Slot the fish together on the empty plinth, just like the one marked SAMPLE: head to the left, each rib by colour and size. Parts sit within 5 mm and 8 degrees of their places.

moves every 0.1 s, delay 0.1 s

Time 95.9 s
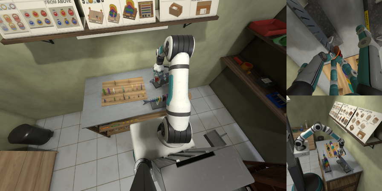C559 R537686421502600494411499455004t500491647i590471645m506509647r492508648l411471645e537561343 E486559

R500499499m501501499r500501499
R500498499t500496500m502502500r498502500
R501494499t500494500i508498496m502503500r498504500l492498496
R501491499t500496500i513496492r499503499l487496493
R500487499i513496492l487496492
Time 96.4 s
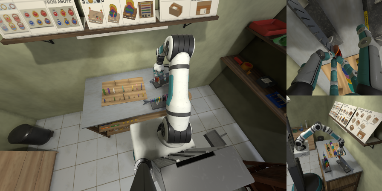C559 R537684421502600494411499455012t500486646i595469642m508511647r491511647l405469642e537560342 E486559

R498485499i513496491l487496491
R488486496i512496491l489496491
R476489492500501500500i509497493r501500500
R463493488501503500500i505498495l494498495
R455496486501506500500
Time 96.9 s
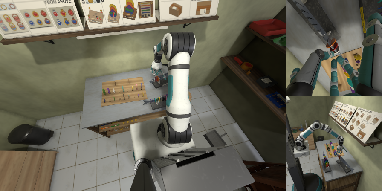C559 R527678418502600495410499457013t500486646i612464630m509512647r491512647l390464631e533556338 E486559

R451498485501507500500i501500499
R451499485502507501500i504499496
R451500485502507501500i504499496
R451502485501507501500
R451505485501507501500i502499498
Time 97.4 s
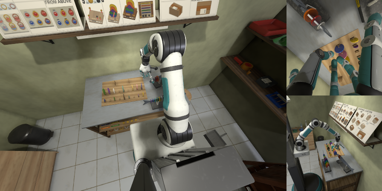C559 R499678410501600497405500469013t500486646i610464632m509512647r492512647l388463629e521553334 E486559

R452507485501507501500
R454513485501507501500
R456519486502506501500i503499497
R465525489501504501500
R475529492501502501500
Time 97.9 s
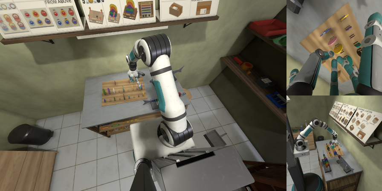C559 R475687403501600500402501481013t500486646i611464631m509512647r492512647l388463629e509558334 E486559

R487527495
R495520497
R499510499
hold
hold
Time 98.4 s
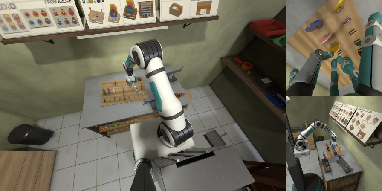C559 R470697402500600500402500481013t500486646i611464631m509512647r492512647l388463629e505563336 E486559

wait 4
R502499500
hold
hold
hold
R502504499
R502510499
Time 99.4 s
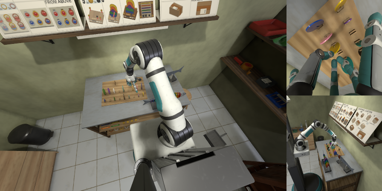C559 R471697402500600500402500481013t500486646i611464631m509512647r492512647l388463629e505564337 E486559

R501510500
R501507500
R501503499
hold
hold
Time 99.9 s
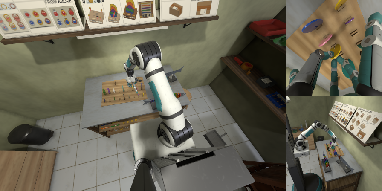C559 R471701402500600500402500481013t500486646i611464631m509512647r492512647l388463629e505566338 E486559

Rt500503500m498497500r502497500
R501500499t500505500m497496500r503496500
R501501499m497496500r503496500
Rt500505500m496495500r503495500
Rt500505500m496495500r504494501
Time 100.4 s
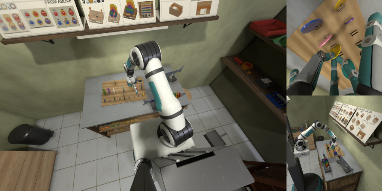C559 R471702402500600500402500481004t500491647i611464631m507508648r493508648l388463629e504566338 E486559

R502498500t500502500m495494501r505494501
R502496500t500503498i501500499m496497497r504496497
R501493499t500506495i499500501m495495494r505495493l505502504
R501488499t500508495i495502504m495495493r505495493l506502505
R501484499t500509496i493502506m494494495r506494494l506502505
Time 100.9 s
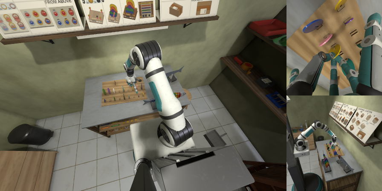C559 R471699402500600500402500481001t500492646i609465633m506507648r494507648l391465632e505564337 E486559

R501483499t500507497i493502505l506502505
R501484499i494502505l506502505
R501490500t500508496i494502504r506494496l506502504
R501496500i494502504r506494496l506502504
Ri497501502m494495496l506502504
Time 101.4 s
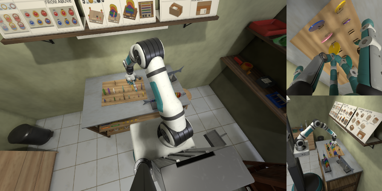C559 R471693402500600500402500481000t500494646i599468640m506505647r494505647l400467639e506561335 E486559

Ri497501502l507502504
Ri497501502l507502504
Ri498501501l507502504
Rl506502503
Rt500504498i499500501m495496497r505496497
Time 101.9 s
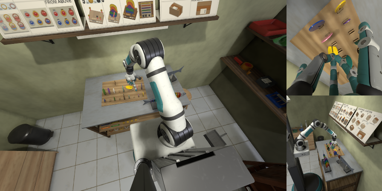C559 R471693402500600500402500481000t500494646i595469642m506505647r494505647l409470644e506561335 E486559

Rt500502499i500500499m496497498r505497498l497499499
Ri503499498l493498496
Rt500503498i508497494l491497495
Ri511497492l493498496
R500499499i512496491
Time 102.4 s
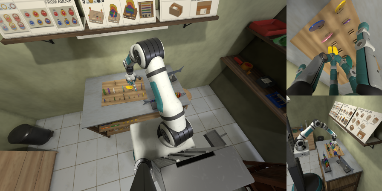C559 R471693402500600500402500481000t500493647i599468641m506505648r494505648l402468641e506561335 E486559

R491498497t500501499m497499498r503499498l495498497
R479497495t500497500i504499497m500503499r500503499l491497493
R467497493t500493500i508497493m503506499r497507499l489496491
R459498491i508497493l490497491
R454499490501500500500t500495500m502505500
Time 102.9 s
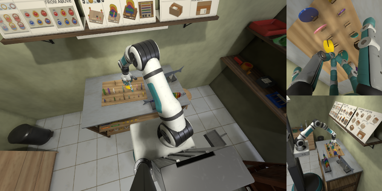C559 R457692399500600500402500481008t500488646i607465635m508509646r492509647l390464632e500564333 E486559

R452499490502500501500i507498494m500503500r500502500l497499497
R452499489i504499496r500501500
R452499489501500501500i503499497
R452499490501500501500
R452499490502500501500
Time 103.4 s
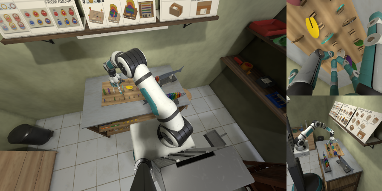C559 R429692394500600503402500481013t500485646i612463630m508512646r491512647l387463629e487572330 E486559

R452500490
R452501490501500501500
R455502490501500501500
R460502491
R470503493
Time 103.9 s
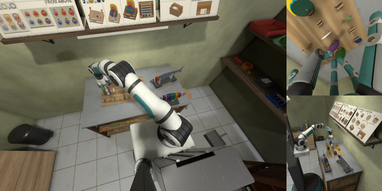C559 R404693389500600505402500481013t500485646i612463629m508512646r491512647l387463629e475586327 E486559

R480505495
R491503498
R498500499
hold
hold
hold
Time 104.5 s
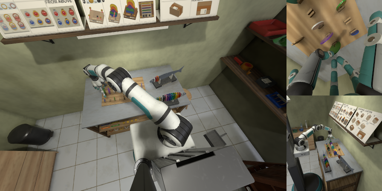C559 R398695388499600505402500481013t500485646i612463629m508512646r491512647l387463629e472592327 E486559

R501505499
R501511499
R501511499
R501506500
R501502499
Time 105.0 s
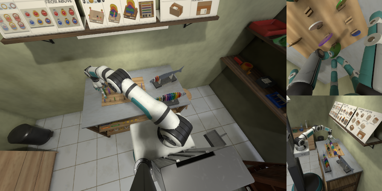C559 R398700388499600505402500481013t500485646i612463629m508512646r491512647l387463629e472595327 E486559

hold
hold
hold
R501499500t500503500m499497500r502497500
R501500500t500505500m498496500r503496500
R502500499r503496500
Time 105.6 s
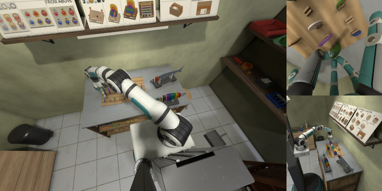C559 R397700388499600505402500481009t500488647i612463629m508510647r492510647l387463629e471595327 E486559

R502500499t500505500m497496500r504495500
R501499499t500505500m496496500r504495501
R501497499t500503500m496495501r505494501
R501495499t500502499m496496500r503497498
R502493499t500505496i498501502m496496495r505495494l501501502
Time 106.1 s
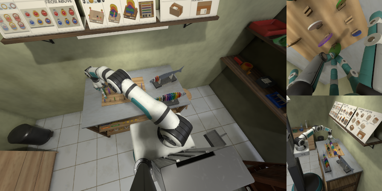C559 R397700388499600505402500481002t500491648i612463629m507507650r494507650l387463629e472595327 E486559

R502488499t500508494i494502505m494495493r506494492l504501504
R501484499t500508495r506494494l506502505
R501482499t500508496i494502505m494494496r507492496l506502505
R501483499t500507497i494502505l506502505
R502490499i494502505l506502505
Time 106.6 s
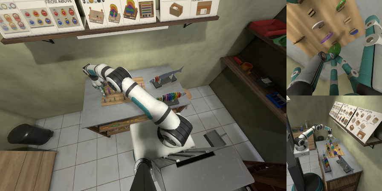C559 R397692388499600505402500481001t500492647i605466635m507507648r494507649l394465634e473590326 E486559

Ri494502504l506502505
Rt500508496i494502504l506502504
Ri494502504l506502504
R501496499i493502504l506502504
R503485500l506502503
